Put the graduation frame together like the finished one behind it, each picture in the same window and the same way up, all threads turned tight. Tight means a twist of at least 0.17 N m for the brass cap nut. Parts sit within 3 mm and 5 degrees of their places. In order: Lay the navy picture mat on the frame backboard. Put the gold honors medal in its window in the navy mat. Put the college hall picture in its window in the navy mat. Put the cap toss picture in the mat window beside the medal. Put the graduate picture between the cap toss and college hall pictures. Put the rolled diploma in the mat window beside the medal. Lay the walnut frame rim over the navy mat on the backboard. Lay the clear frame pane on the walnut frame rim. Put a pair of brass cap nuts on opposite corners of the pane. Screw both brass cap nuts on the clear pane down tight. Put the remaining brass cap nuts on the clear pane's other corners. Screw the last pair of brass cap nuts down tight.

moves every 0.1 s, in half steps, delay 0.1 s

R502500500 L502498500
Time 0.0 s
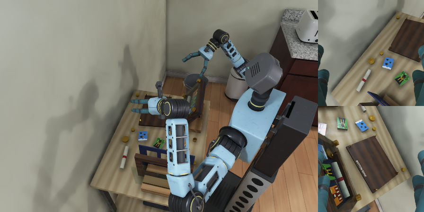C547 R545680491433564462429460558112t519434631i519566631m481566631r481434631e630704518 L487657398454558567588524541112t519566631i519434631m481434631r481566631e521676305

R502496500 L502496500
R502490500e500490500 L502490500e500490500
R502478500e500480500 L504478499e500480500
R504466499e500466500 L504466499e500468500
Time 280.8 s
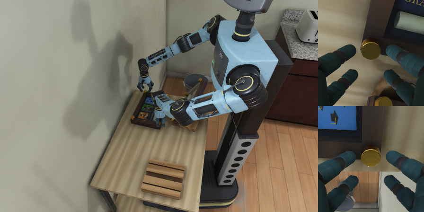C547 R470757531501600505401500511036t518474631i519526631m481526631r481475631e539668535 L499757454505600500494500600036t519526631i519474631m481474631r481526631e525665393

R480498487501334501500 L487498518500334500500
R482496481500332500500 L485498513500334500500
R488498478500332500500 L481498509500334500500
R492498476500332500500e484486499 L479498505499334501500
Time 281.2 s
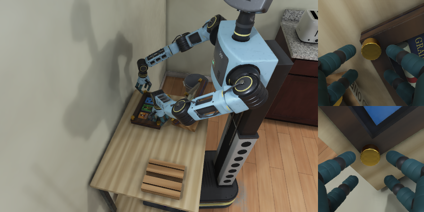C547 R467757530496600503437500422036t518474631i519526631m481526631r481475631e536666535 L496757458503600505413500549036t519526631i519474631m481474631r481526631e527668394

R496498475501334501500 L479500500499334501500
R502498474501334501500 L478500494499334501500
R507498474500332500500 L481500488501334501500
R514498475500332500500 L482500484501334501500
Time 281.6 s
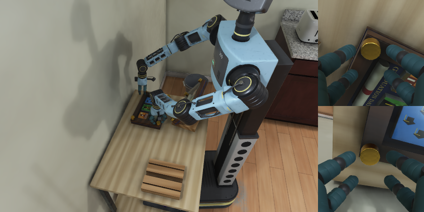C547 R466757526495600499521500402036t518474631i519526631m481526631r481475631e535664536 L493757458498600504407500463036t519526631i519474631m481474631r481526631e529669395

R517498478500332500500t500505500i500495500m500495500r500505500 L485500478501334501500t500495500i500505500m500505500r500495500
R522500482500334500500 L490500475500334500500
R523500486500342500500t500505500i500495500m500495500r500505500 L495500473500342500500t500495500i500505500m500505500r500495500
R519498491500382500500t500505500i500495500m500495500r500505500 L498500482499382501500t500495500i500505500m500505500r500495500
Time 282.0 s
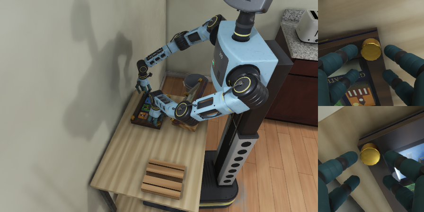C547 R467757523497600496584500445029t518477631i519523631m481523631r481478631e535664536 L490757456495600502459500409029t519522631i519477631m481477631r481523631e530671395

R513498495500430500500t500504500i500495500m500495500r500504500 Lt500499500i500501500m500501500r500499500
Rt500503499i500497499m500496499r500504499 Lt500496499i500507498m500506498r500494498
Rt500506498i500491497m500491497r500509497 L501498496t500492497i500514495m500512496r500488496
Rt500511496i500484494m500485494r500516494 Lt500487495i500519492m500518493r500482493
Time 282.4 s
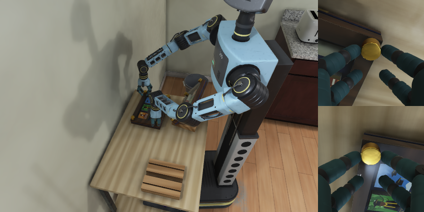C547 R470757522500600495600500493022t518481631i519519631m481517631r481483631e535663537 L490758453495600499509500400021t519519631i519481631m481483630r481517630e531672395

Rt500512495i500482493m500484493r500516493 Li500518493
R501498499500508500500t500513495i500480492m500488494r500513494 L503498500500506500500t500487496i500520493m500510496r500490496
R496498502500546500500t500512496i500482493m500494497r500506497 L503496506500544500500t500488496m500506498r500494498
R489496503501590501500t500510497i500484494m500496499r500504499 L505496513500590500500i500520492
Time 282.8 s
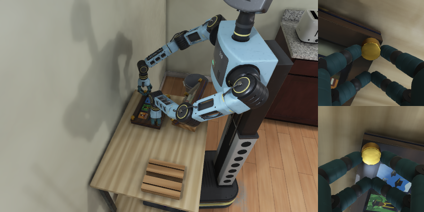C547 R470757522500600495600500493019t518483630i519518630m481506627r481494627e535663537 L490758453495600499509500400019t519517630i519482631m481494626r481506626e531672395

R485496508501626501500i500485495e495502493 L508498515501626499500i500519493m500505498
R485496511501644501500t501509497i500486495m500497499r500503499e495502493 L511498518501644499500t500490497i500517494m500503499r500496499
R486498515500650500500t501508498i500488496m500499500r500501500 L515498516500650500500t500491497i500515494m500502499r500498499
R489498517500652500500t501507498i500490497m500501500r500499500 L519498515500652500500t500492498i500513495m500501500r500499500
